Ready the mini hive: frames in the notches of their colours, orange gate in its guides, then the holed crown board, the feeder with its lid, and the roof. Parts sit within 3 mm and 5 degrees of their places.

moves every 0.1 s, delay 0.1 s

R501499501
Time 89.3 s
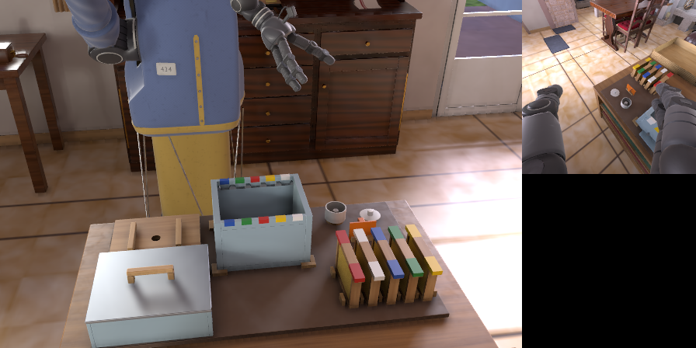C532 R534626586569559459448501415152t500408677i515590678m485590678e381534584

B500503500
B501511500
B503521500
B504530500
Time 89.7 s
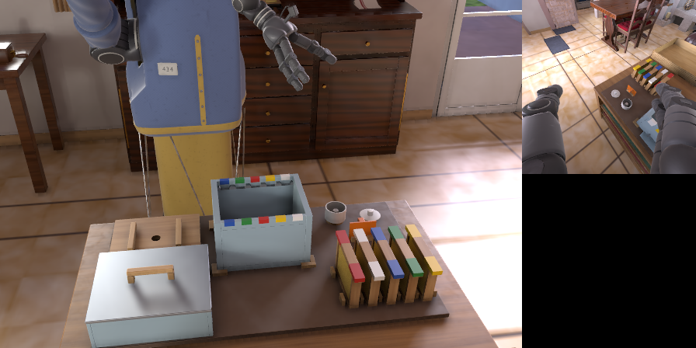C532 R537625586569559459448502415152t500408677i515590678m485590678e383534584

B504540500
B505548500
B506554500
B507560500
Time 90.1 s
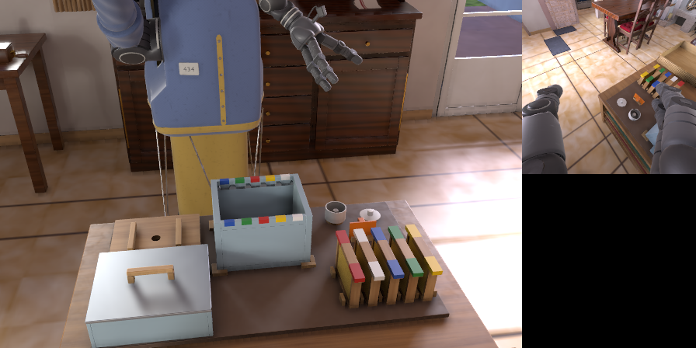C532 R556626586569559459448501415152t500408677i515590678m485590678e401535584

B507564500
B507566500
B508565500
B508563500
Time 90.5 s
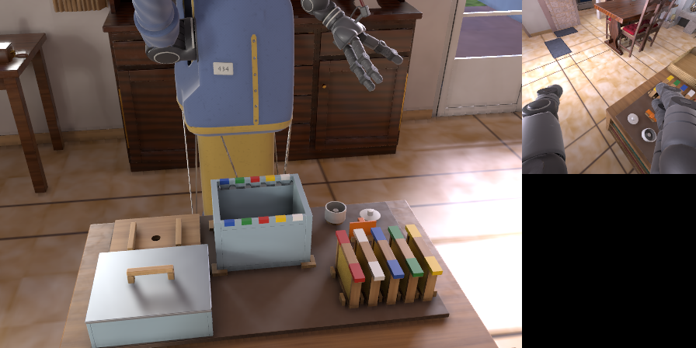C532 R585626586569559459448501415152t500408677i515590678m485590678e428534584

B507560500
B506555500
B505548501
B504541501
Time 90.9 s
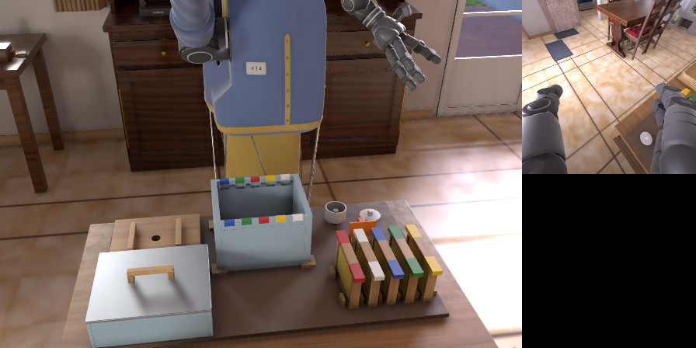C532 R611626586569559459448501415152t500408677i515590678m485590678e455534584

B504532500
B503522500
B501512500
hold
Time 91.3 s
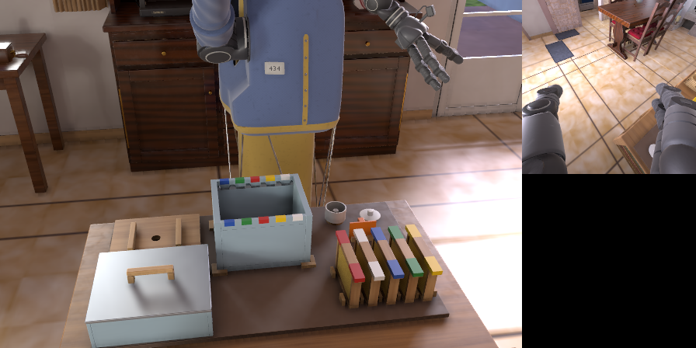C532 R625626586569559459448501415152t500408677i515590678m485590678e470534584

hold
hold
hold
hold
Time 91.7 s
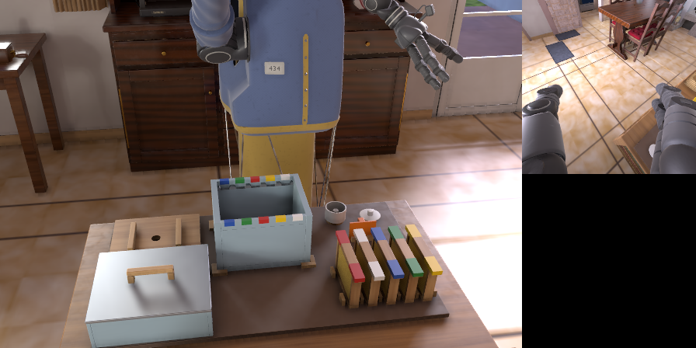C532 R624625586569559459448501415152t500408677i515590678m485590678e471534584

R502500502
hold
hold
hold
hold
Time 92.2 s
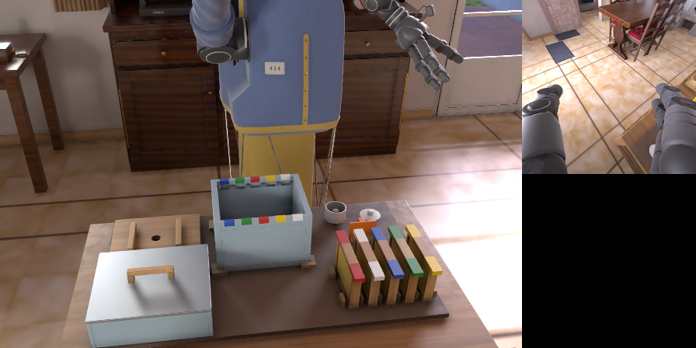C532 R624626586569559459448501415152t500408677i515590678m485590678e471534584

hold
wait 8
R498503494500501501500t500508500i500492500m500492500
R493506485501502502500t500512500i500488500m500488500
R488510475503504503500t500511500i500489500m500489500
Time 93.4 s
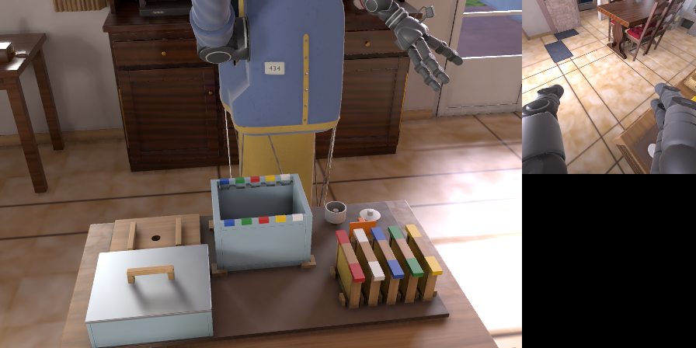C532 R623627584568560458447501415150t500413677i515585679m485585679e471535584

R484514467503505503500t500509499i500490499m500490499
R482516462503506504500t500507499i500489499m500489499e485513488
R481517461504506505500t500506500i500489500m500489500e485512489
R480516461504507505500t500506500i500488500m500488500e485512489
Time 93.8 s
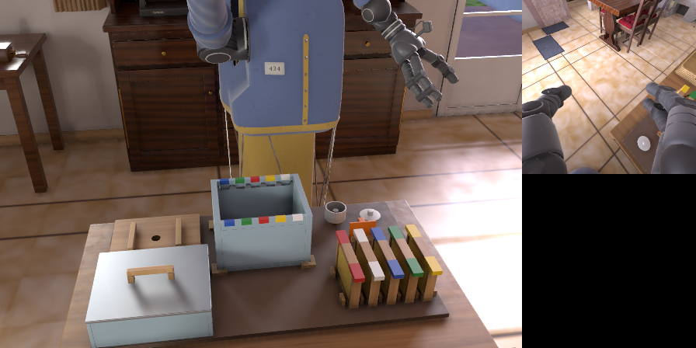C532 R615634569562566457441503420123t500425676i515570678m485570678e465540579

R478516460504507505500t500507500i500488500m500488500e486512489
R478517460504507505500t500508500i500488500m500488500e487513489
R477517460505507505500t500508500i500488500m500488500e488513490
R477516461505507505500t500509500i500488499m500488499
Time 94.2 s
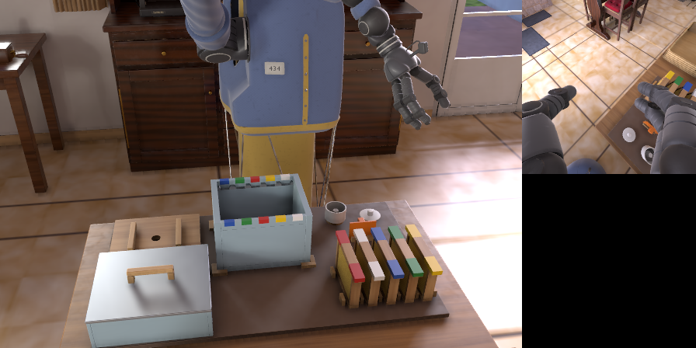C532 R604642550552573456433504426101t500433677i515557678m485557678e458545574

R477516461505507506500t500509500i500488494m500488494
R476517461505508506500t500509500i500488489m500488489
R476516462505508505500t500510500i500487484m500487484
R475516462506508505500t500510500i500489488m500489488
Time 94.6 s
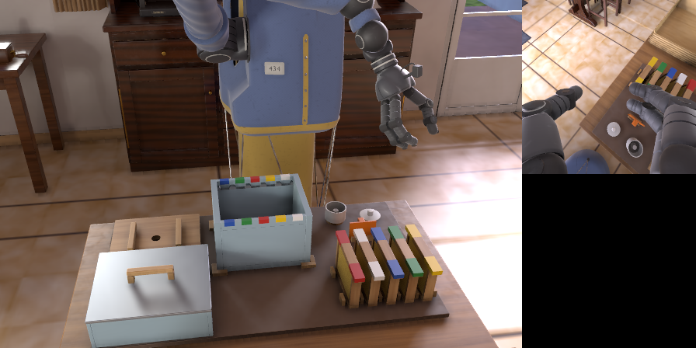C532 R593649533542580457425504435073t500444677i515540670m485540670e453550571

R474516462506508506500t500512493i500489493m500489493e497510493
R474516462506509506500t500512487i500490498m500490498e500508494
R474516464507509506500t500512483i500494499m500494499e501510493
R473517464507509506500t500511488i500494500m500494500
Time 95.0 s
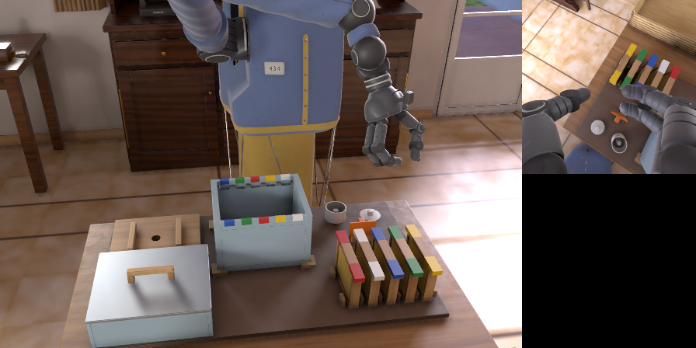C532 R581657515530587462417504445044t500460668i515527660m485527660e451555567

R473517463507510505500t500509494i500495500m500495500
R473517464508510505500t500507499
R472517464508510506500t500505500
R472517465509511506500t500505500
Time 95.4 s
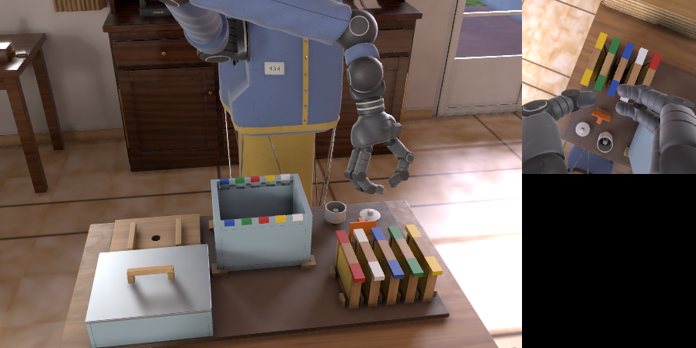C532 R567666499518594470409504458028t500471659i515522660m485522660e452561564

R472518467509512506500t500503499i500499499m500499499
R473520470509513505500t500506498i500496498m500496498
R476520474510513505500t500501500i500499500m500499500
R480522480509511505500t500504499i500497499m500497499
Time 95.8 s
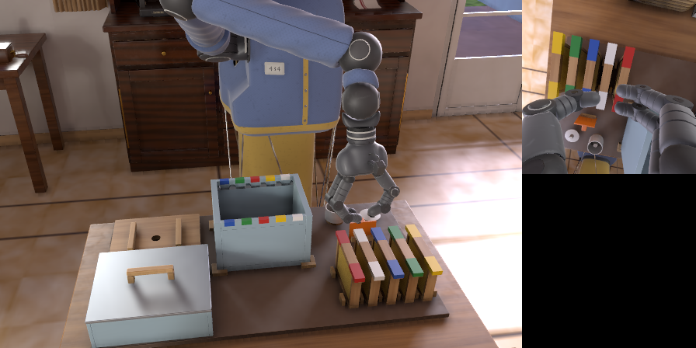C532 R554675485506598483403502477021t500476658i515519659m485519659e457567559

R486522486506509504500t500501501i500502501m500502501
R493520494503505502500
R498515499
R500508501
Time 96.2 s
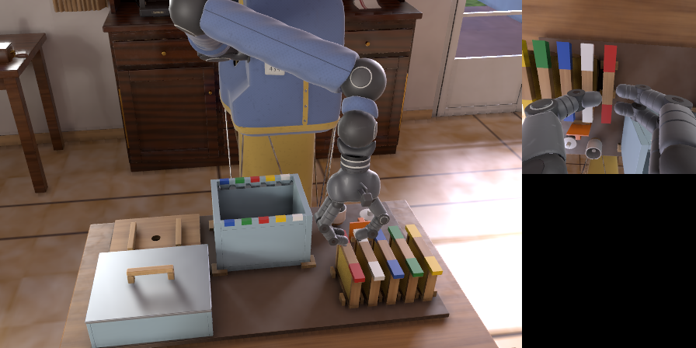C532 R549684479501600492401500487020t500477658i515520660m485520660e463575555

hold
hold
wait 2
R502498502
R502497502
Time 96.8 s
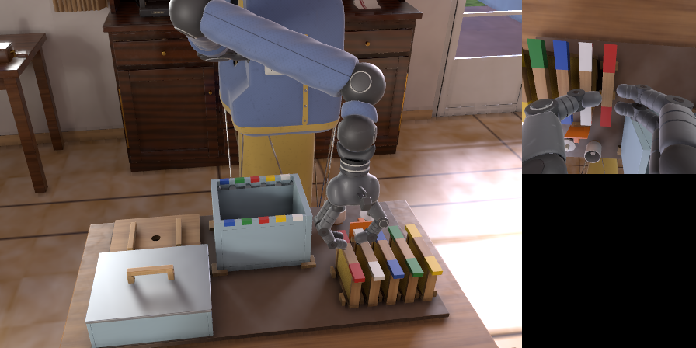C532 R548686479501600491401500487021t500477658i515521660m485521660e463576555

hold
hold
hold
R501504501503500501500
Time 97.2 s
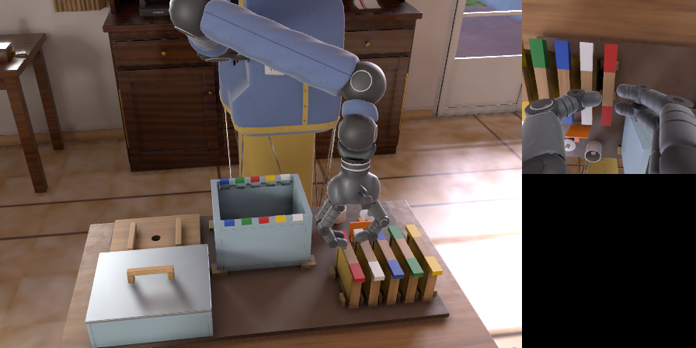C532 R549686480501600491401500487021t500477658i515521660m485521660e463576555

R502510500506501501500
R503513500506501501500
R501512500505500501500
R500510501
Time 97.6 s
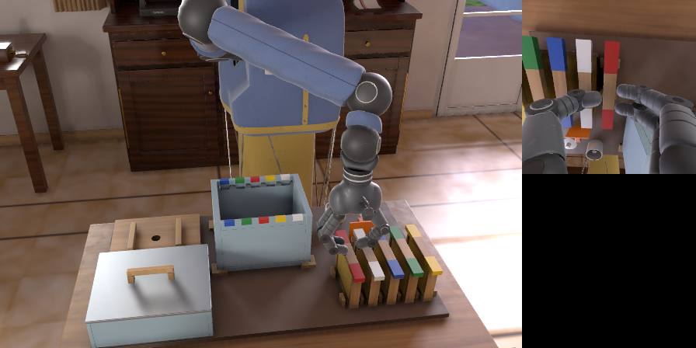C532 R549690479500600498401500488021t500477658i515521660m485521660e468580553

R500507501
R500503502
hold
R501499501
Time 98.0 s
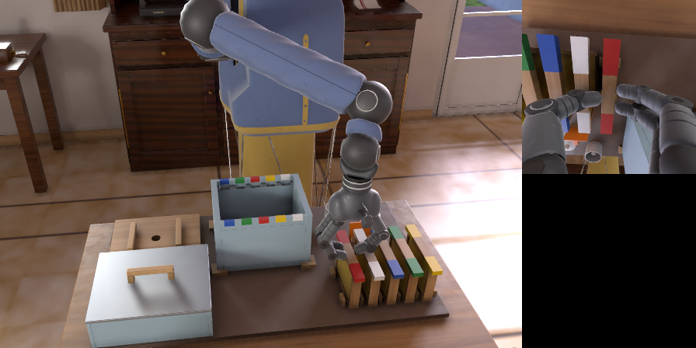C532 R549693479500600500401500487021t500477658i515521660m485521660e469582552

Rt500505500i500496500m500496500
R501500501i500495500m500495500
Rt500505500i500495500m500495500e503501500
Rt500501500i500499500m500499500
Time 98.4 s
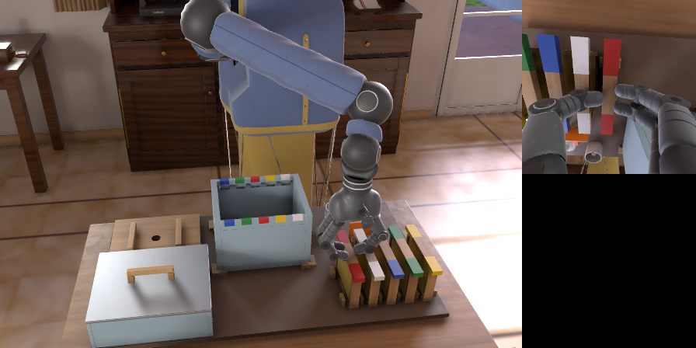C532 R549694479500600500401500487015t500481659i515518660m485518660e469582552

Rt500501499i500499499m500499499
Rt500503497i500498498m500498498
hold
Rt500504498i500497499m500497499
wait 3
R501498501
R501497501
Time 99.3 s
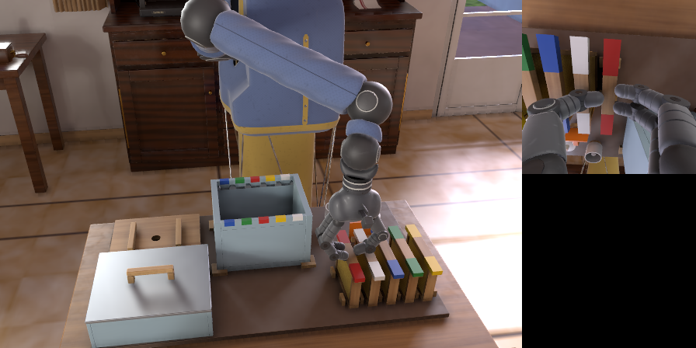C532 R549694479500600500401500487015t500481659i515518660m485518660e470581553

hold
R501496502
R500494502
R500488501
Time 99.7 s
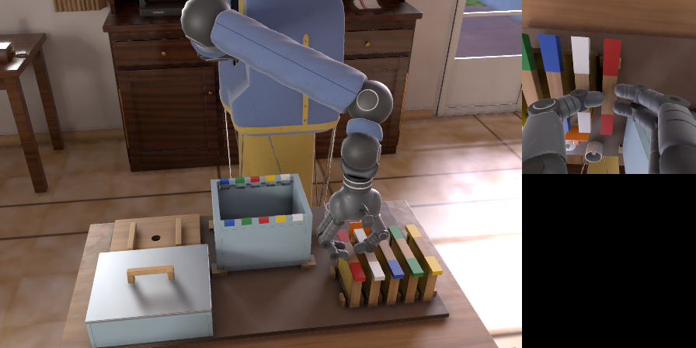C532 R549693480500600500401500487014t500481659i515518660m485518660e470581553

R501481501
R501473502
R499466502
R497457503
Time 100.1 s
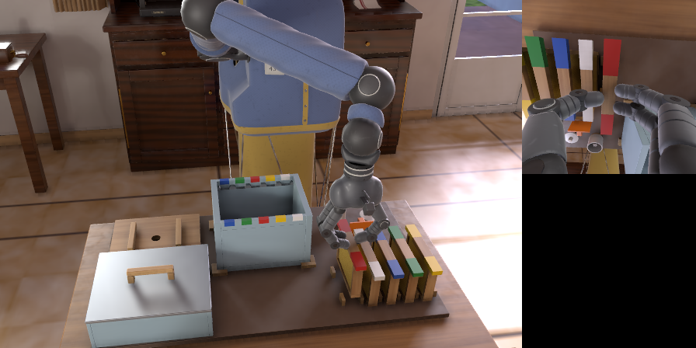C532 R549684480500600500401500487014t500481659i515518660m485518660e470577555

R494450506e504466518
R489450510e499464520
R483452515e489470517
R475460520e475475515
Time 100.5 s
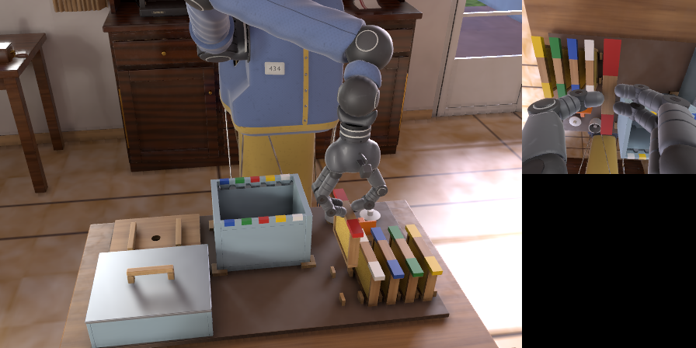C532 R545663483500600499401500487014t500481659i515518660m485518660e469563562

R469469525e469473518
R463480529e462473521
R461489532e456482518
R460494533e452491514
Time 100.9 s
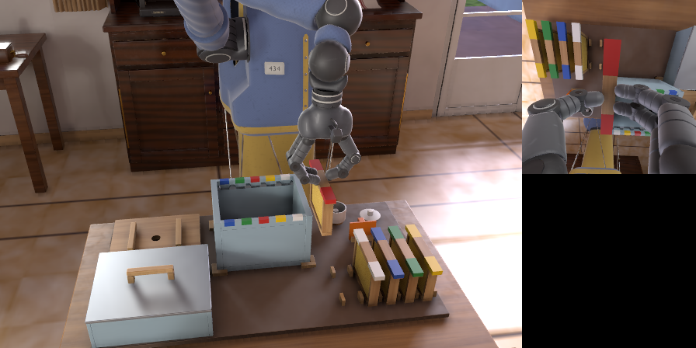C532 R530652494500600499401500488014t500481659i515518660m485518660e453549571

R459496533e452494514
R459498533e452496515
R460498533e454498515
R462500530e457500515
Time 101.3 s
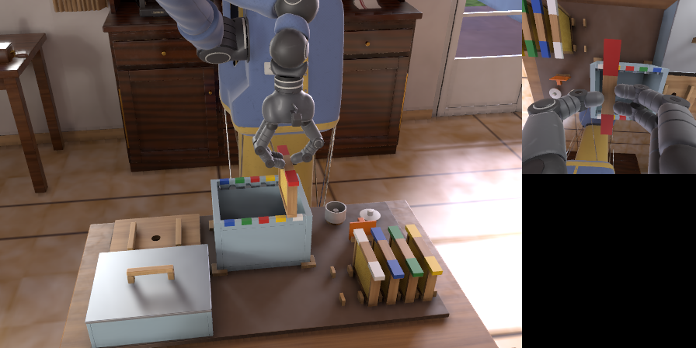C532 R512651509500600499401500488014t500481659i515518660m485518660e431545579

R467502527e463502513
R476505520e473505508
R486506512e484505503
R494505506
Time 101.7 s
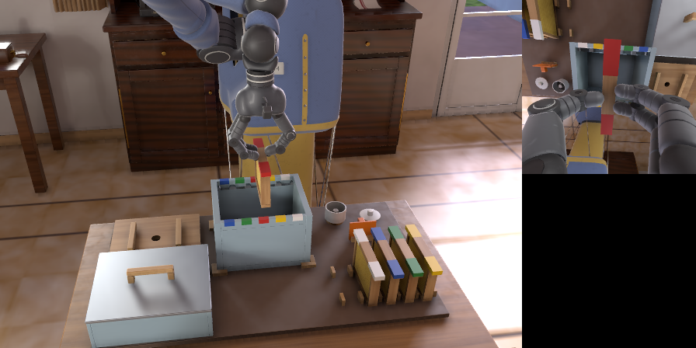C532 R499652519500600499401500488014t500481659i515518660m485518660e414545586

hold
hold
hold
R501507502
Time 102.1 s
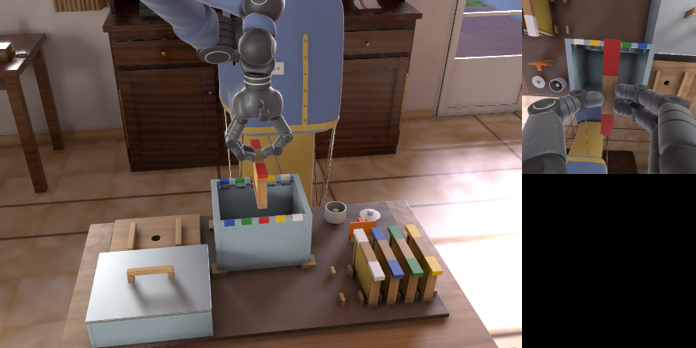C532 R498654519500600500401500488014t500481659i515518660m485518660e412546586

R501519502501500500500
R501531502502500501500
R501539501502500501500
R501539501502500500500e501520484
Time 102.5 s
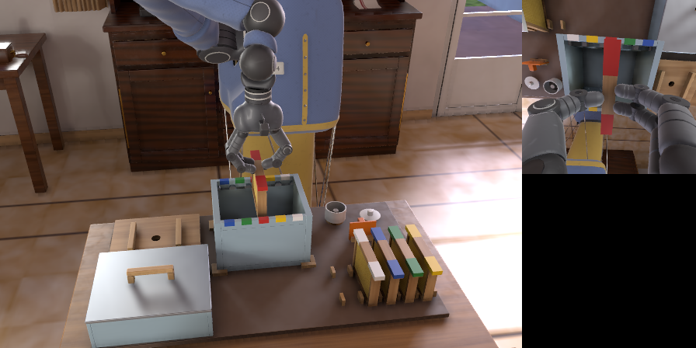C532 R498664520499600502401499487014t500481659i515518660m485518660e412550583

R501533501501500500500
R501524502
R501517502500500500500
R501507500
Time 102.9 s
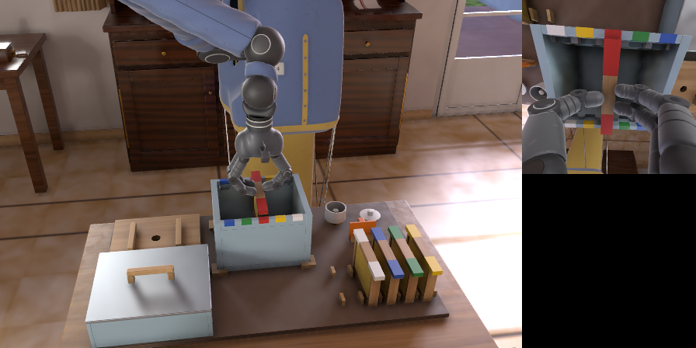C532 R498679520498600504401499487014t500481659i515518660m485518660e413557577

R501502499
R501502500499500500500
R501504501498500500500
R501506502497500499500
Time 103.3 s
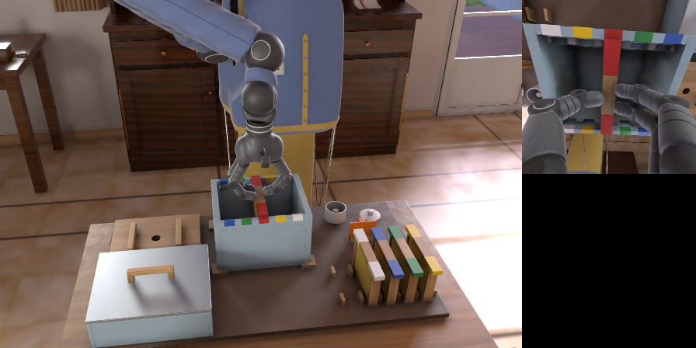C532 R498681520498600503401499487014t500481659i515518660m485518660e413559576

R500507502497500499500
R500506502
R501505502
hold
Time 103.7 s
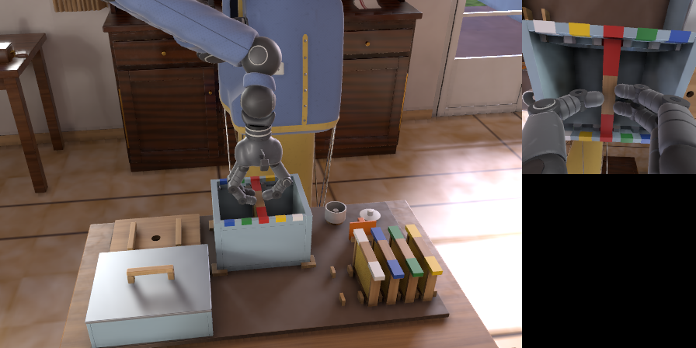C532 R498684520499600501401500487014t500481659i515518660m485518660e411561575

hold
hold
Rt500503499
Rt500501500i500499500m500499500
R501499501t500499500i500501500m500501500
Rt500498500i500502500m500502500
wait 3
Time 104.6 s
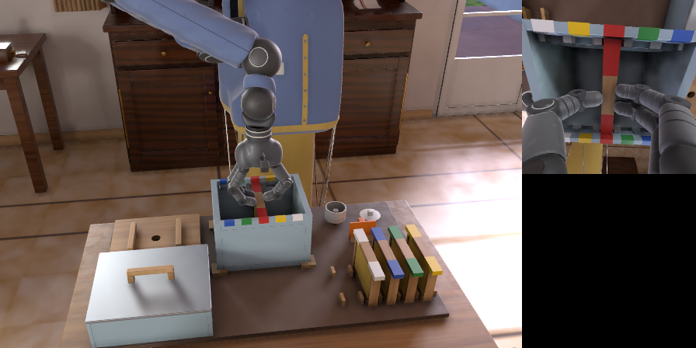C532 R498685520499600500401499487018t500479659i515519660m485519660e411561575

R503491500499500500500t500499500i500502500m500502500
R506483498497500500500
R514481494492500499500
R522484490488500498500e507491503
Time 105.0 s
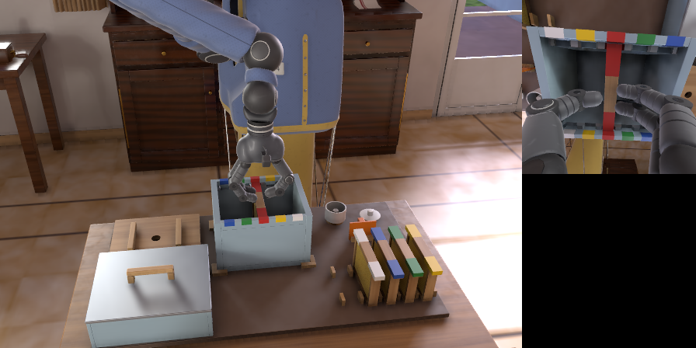C532 R500681518500600497401499488020t500478659i515521660m485521660e411559576

R526488488485500498500
R527492487483500498500
R530495485484500498500
R533496482487500498500
